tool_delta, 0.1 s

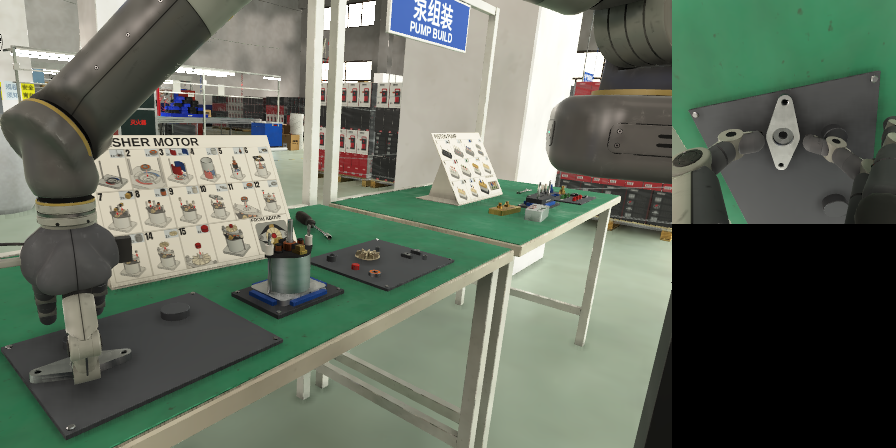R -302 315 509, 0 100 0, -55 0 83, 46, tips 0 -36 158, 30 124 157, 0 34 160, -30 125 157. Base. Camera 328, 1 24 97, 100 -5 0

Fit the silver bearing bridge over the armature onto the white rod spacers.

R500500501500500500499t500502500i500500500m500498500r500500500 B500500500
